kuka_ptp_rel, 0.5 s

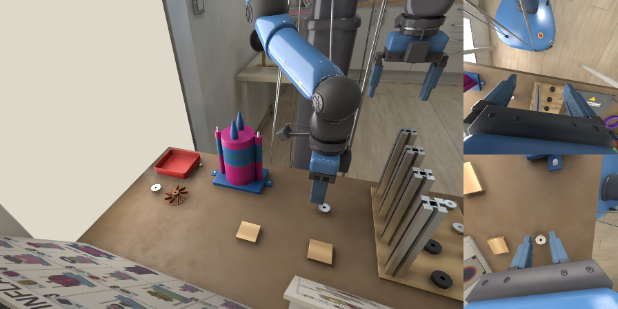R joints -37 13 64 0 -78 -53, 418 37 56, 0 -1 -100, -100 0 0, 34. L joints -19 -35 137 0 -102 19, 213 171 215, 0 0 -100, 0 100 0, 94. Torso joints 824. Base. Camera 830 22 462, -73 -33 -60, -36 93 -8

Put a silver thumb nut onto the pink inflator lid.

R: PTP_REL {A1 -1.43, A2 4.14, A3 -9.28, A4 -0.01, A5 5.12, A6 1.45}
L: PTP_REL {A1 0.13, A2 0.03, A3 -0.03, A4 0.02, A5 -0.01, A6 -0.12}
